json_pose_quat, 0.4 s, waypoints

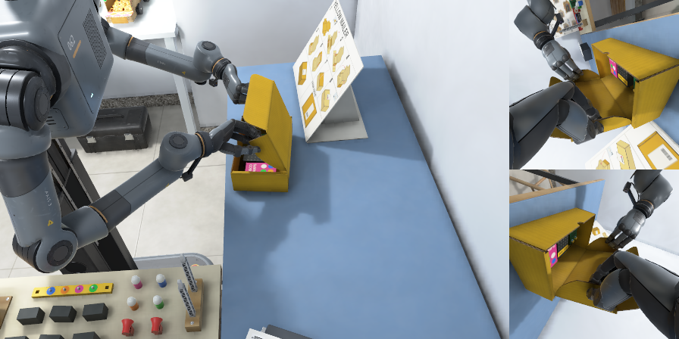R 442 31 155, 92 -14 -36, 16 99 1, 0, tips 18 39 121, 24 53 124, 6 52 123, -13 50 121. L 473 229 154, 92 -15 -36, 16 99 0, 0, tips 17 -31 123, 23 -44 123, 6 -45 123, -13 -47 121. Base. Camera 455 -791 932, -2 69 -72, 100 -5 -8
{"right": {"position": [0.442, 0.031, 0.155], "rotation": [0.563, 0.067, 0.823, -0.040], "gripper": 0.000, "thumb": [0.018, 0.039, 0.121], "index": [0.024, 0.053, 0.124], "middle": [0.006, 0.052, 0.123], "ring": [-0.013, 0.050, 0.121]}, "left": {"position": [0.473, 0.229, 0.154], "rotation": [0.565, 0.063, 0.821, -0.045], "gripper": 0.000, "thumb": [0.017, -0.031, 0.123], "index": [0.023, -0.044, 0.123], "middle": [0.006, -0.045, 0.123], "ring": [-0.013, -0.047, 0.121]}, "base": [0.000, 0.000, 0.000]}

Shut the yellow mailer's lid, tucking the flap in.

{"right": {"position": [0.427, 0.034, 0.131], "rotation": [0.632, 0.056, 0.772, -0.045], "thumb": [0.021, 0.060, 0.112], "index": [0.023, 0.037, 0.116], "middle": [0.006, 0.048, 0.121], "ring": [-0.013, 0.047, 0.120]}, "left": {"position": [0.458, 0.232, 0.131], "rotation": [0.638, 0.057, 0.767, -0.050], "thumb": [0.022, -0.058, 0.113], "index": [0.022, -0.030, 0.116], "middle": [0.006, -0.039, 0.120], "ring": [-0.013, -0.048, 0.121]}}
